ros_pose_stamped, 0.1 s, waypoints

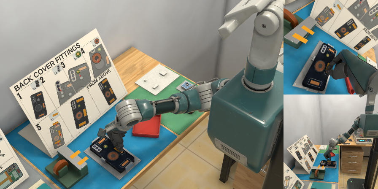R 446 138 37, -24 1 -97, 96 -13 -24, 0, tips 15 37 124, 17 49 125, 6 44 68, -10 41 61, -21 40 55. Base. Camera -302 811 1294, 49 -52 -70, -74 -67 -1
pose: {position: {x: 0.4457, y: 0.1382, z: 0.0366}, orientation: {x: -0.746, y: -0.655, z: 0.087, w: 0.085}}
gripper: {position: 0.0000}
thumb: {thumb_x: 0.0148, thumb_y: 0.0374, thumb_z: 0.1244}
index: {index_x: 0.0170, index_y: 0.0489, index_z: 0.1247}
middle: {middle_x: 0.0064, middle_y: 0.0438, middle_z: 0.0684}
ring: {ring_x: -0.0096, ring_y: 0.0411, ring_z: 0.0609}
little: {little_x: -0.0212, little_y: 0.0404, little_z: 0.0549}
base: {forward: 0.0000, left: 0.0000, turn_left: 0.000}

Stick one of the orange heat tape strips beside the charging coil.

pose: {position: {x: 0.4447, y: 0.1385, z: 0.0391}, orientation: {x: -0.744, y: -0.658, z: 0.088, w: 0.082}}
thumb: {thumb_x: 0.0155, thumb_y: 0.0424, thumb_z: 0.1231}
index: {index_x: 0.0175, index_y: 0.0461, index_z: 0.1236}
middle: {middle_x: 0.0064, middle_y: 0.0439, middle_z: 0.0688}
ring: {ring_x: -0.0097, ring_y: 0.0408, ring_z: 0.0611}
little: {little_x: -0.0209, little_y: 0.0398, little_z: 0.0551}
